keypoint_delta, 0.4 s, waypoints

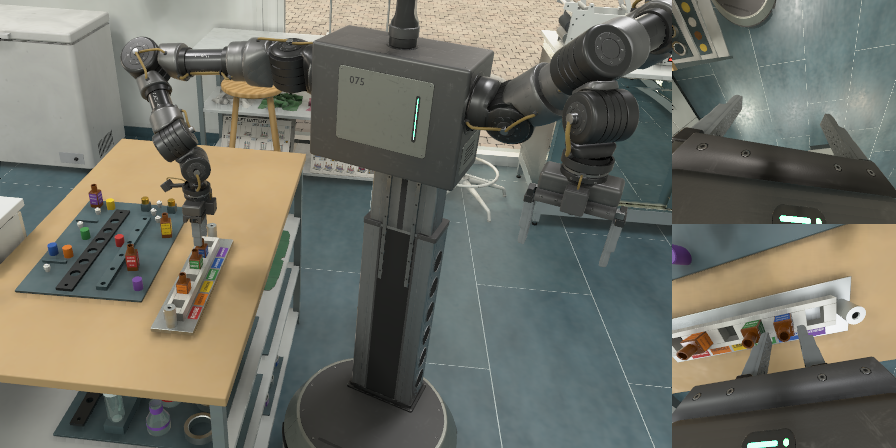R -314 895 1369, 0 100 0, 9 0 100, 37. L 368 509 790, 0 100 0, 89 0 -46, 110. Base. Camera 990, 2 52 85, 100 -4 0

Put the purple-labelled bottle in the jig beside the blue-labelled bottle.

R382480595477500498482499507 L500500500
